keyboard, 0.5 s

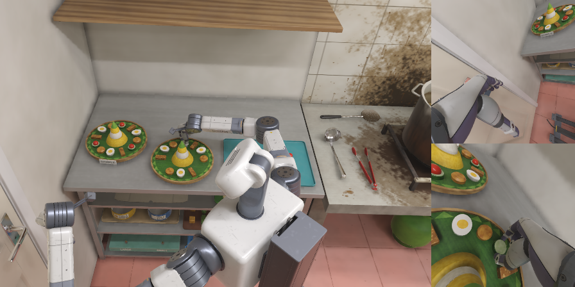R -107 1231 1324, 0 100 0, -44 0 90, 20, tips 15 22 124, 15 69 126, 7 44 66, -10 42 59, -22 41 54. L -451 1023 669, 0 100 0, 72 0 -70, 96, tips 15 12 123, 21 -106 124, 4 -106 125, -13 -107 122, -28 -104 102. Base. Camera 1268, 3 68 73, 100 -4 0

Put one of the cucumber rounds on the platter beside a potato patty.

R> f1 z3 thumb -1 -9 1 index -1 10 1
